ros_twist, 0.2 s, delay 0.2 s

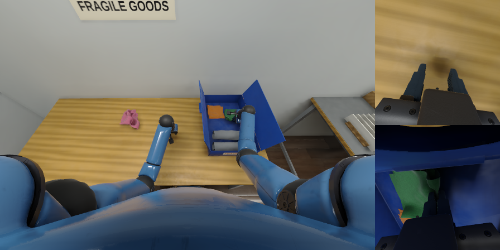R 650 -367 29, 37 0 -93, -93 0 -37, 6. L 513 107 73, 25 0 -97, 0 -100 0, 44. Base. Head 0 58. Camera 99 0 830, 53 0 -85, 0 -100 0

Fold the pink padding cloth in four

right_twist: {linear: {x: -0.023, y: 0.000, z: 0.002}, angular: {x: -0.01, y: 0.26, z: 0.00}}
right_gripper: {position: 0.024}
left_twist: {linear: {x: 0.000, y: 0.000, z: 0.000}, angular: {x: 0.00, y: 0.00, z: 0.00}}
left_gripper: {position: 0.044}
cmd_vel: {linear: {x: 0.000, y: 0.000}, angular: {z: 0.00}}
head: {pan: 0.00, tilt: 0.00}
